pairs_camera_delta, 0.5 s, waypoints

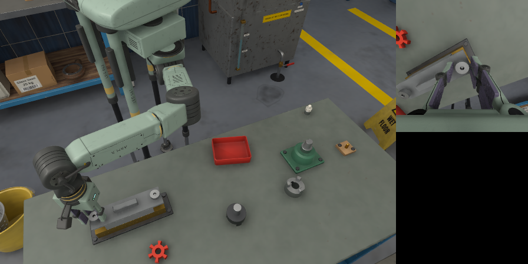R -291 232 745, 3 64 77, -99 -6 9, 36. Base. Camera 1670, -2 -64 -77

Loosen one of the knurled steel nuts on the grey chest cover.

position x=+0 y=+0 z=+0 rotation rx=+1.6 ry=+43.6 rz=+52.0
